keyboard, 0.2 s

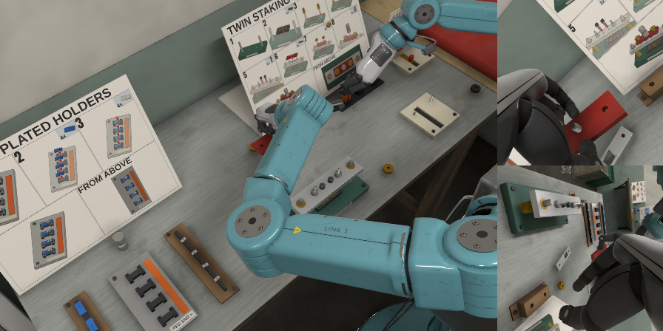R 211 834 841, -47 84 28, -50 1 -86, 12, tips 15 27 124, 15 66 125, 7 43 74. L 38 875 714, 0 100 0, 66 0 -75, 19, tips 16 -23 107, 17 -69 109, 6 -45 63. Base. Camera 1006, -2 81 59, 100 2 0

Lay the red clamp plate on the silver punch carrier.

R> x1 L> d19 s14 e1 x15
